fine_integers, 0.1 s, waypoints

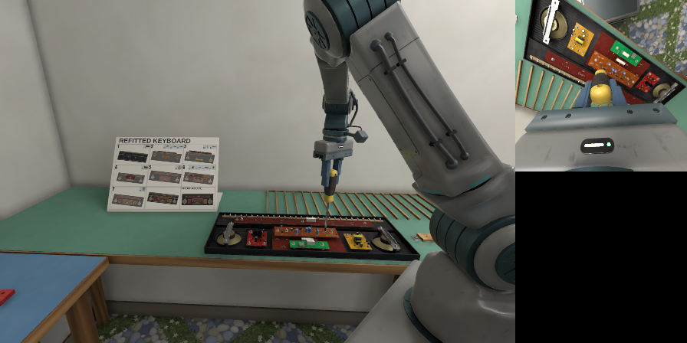R 419 -150 197, 0 1 -100, 15 99 1, 31. Base. Camera 45 465 445, 71 -63 -30, -66 -75 1
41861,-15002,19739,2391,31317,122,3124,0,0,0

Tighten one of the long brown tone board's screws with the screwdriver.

41888,-14858,19236,7668,30519,347,2243,-3,-2,10
